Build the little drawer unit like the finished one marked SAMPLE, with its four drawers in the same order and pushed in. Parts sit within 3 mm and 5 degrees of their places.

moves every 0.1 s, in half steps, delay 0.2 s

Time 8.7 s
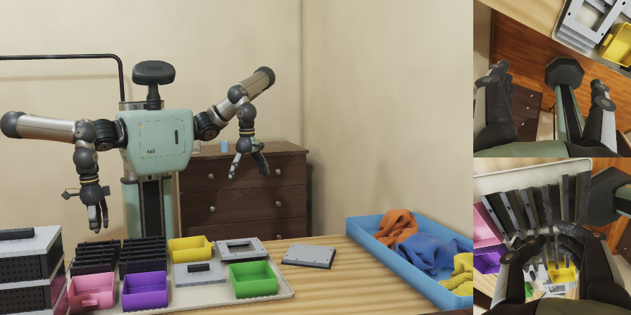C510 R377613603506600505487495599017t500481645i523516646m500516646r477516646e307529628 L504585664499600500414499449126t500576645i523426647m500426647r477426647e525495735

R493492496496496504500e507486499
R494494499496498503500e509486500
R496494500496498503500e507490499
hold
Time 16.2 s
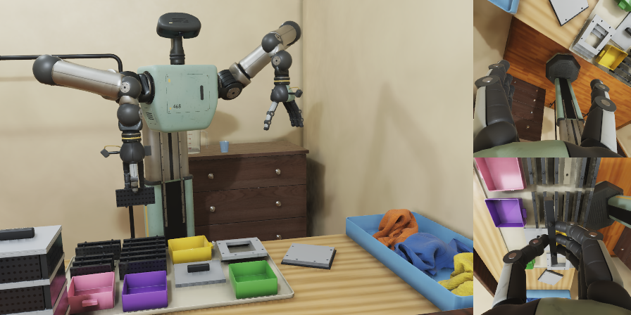C510 R417580594500600500475500597006t500488644i523512646m500512646r477512646e351484612 L541539665499600500418499442126t500576645i523426647m500426647r477426647e556449738

Rt500519491i500488495m500488495r500488495 B547550523
B544547523
B542544522
B538540519
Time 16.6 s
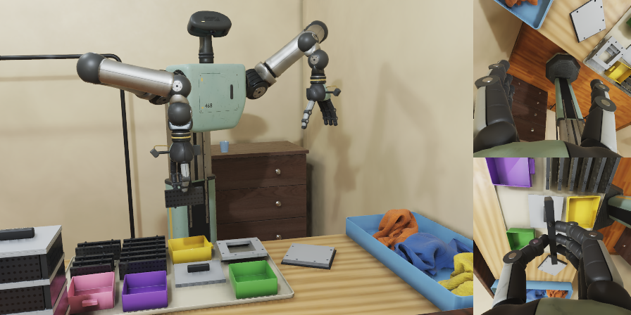C510 R457580589500600500468499595006t500488644i523512646m500512646r477512646e389484603 L576539669499600500422499437126t500576645i523426647m500426647r477426647e585449743

B533534516
B528529514
B522522511
B515516508
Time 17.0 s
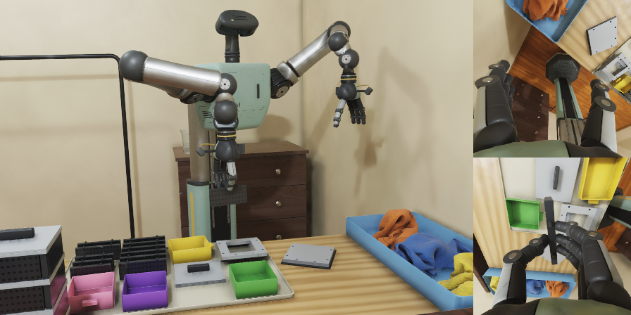C510 R487579588499600500463500593006t500488644i523512646m500512646r477512646e421484598 L601539675499600499426499433126t500576645i523426647m500426647r477426647e609449749

B508508504
hold
hold
hold
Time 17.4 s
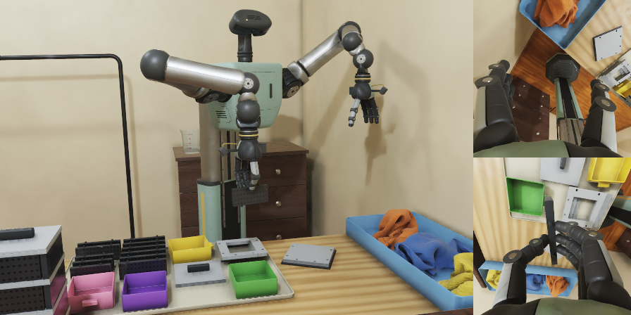C510 R504579588499600500460500592006t500488644i523512646m500512646r477512646e434484596 L616539678499600499428499431126t500576645i523426647m500426647r477426647e618449752

hold
Rt500518491i500489495m500489495r500489495
hold
hold
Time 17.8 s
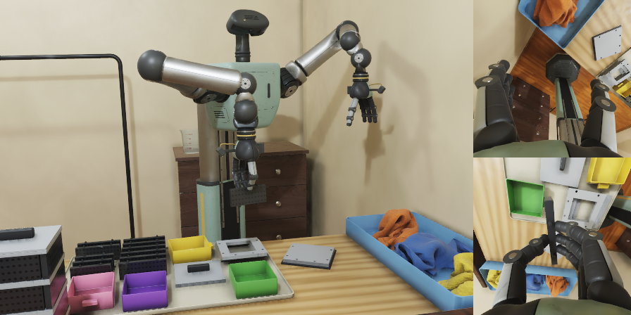C510 R502579588500600500460500592006t500488644i523512646m500512646r477512646e434484596 L613539678500600500428499431126t500576645i523426647m500426647r477426647e618449752

hold
hold
R498498504
R503490504
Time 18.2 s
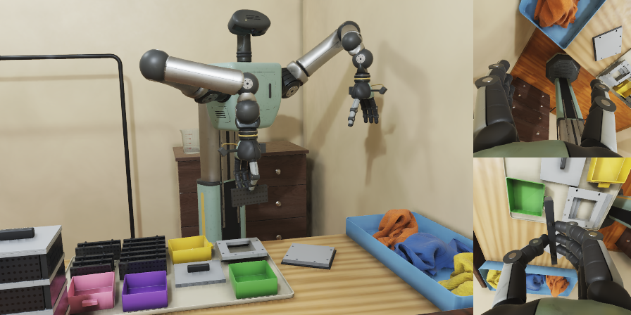C510 R503579588500600500460500592006t500488644i523512646m500512646r477512646e434484596 L615539678499600500428499431126t500576645i523426647m500426647r477426647e618449752

R511478505
R530466508500502500500
R555458516500508500500
R568468521502516501500
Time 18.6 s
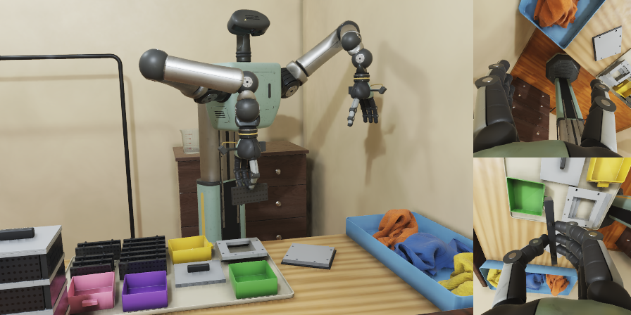C510 R504578588500600500460500592006t500488644i523512646m500512646r477512646e435484596 L614539678499600500428499431126t500576645i523426647m500426647r477426647e618449752

R568494521504524502500
R561530517504528502500
R554566513502530501500e572516485
R549588513503532499500e568532485
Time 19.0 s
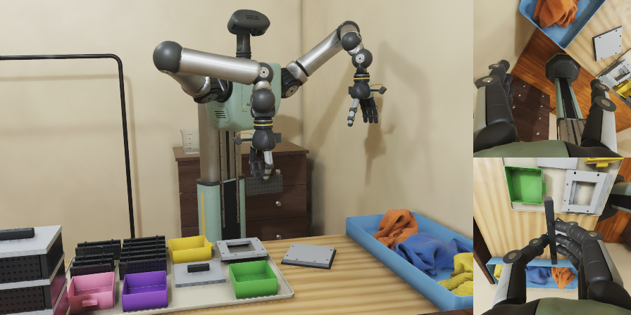C510 R517572591499600502471498596006t500488644i523512646m500512646r477512646e448479594 L614539678499600500428499431126t500576645i523426647m500426647r477426647e618449752

R546596512503534499500e567544487
R547596513503534499500e568552489
R549594513503534499500e566554493
R553592515503534499500e572558498
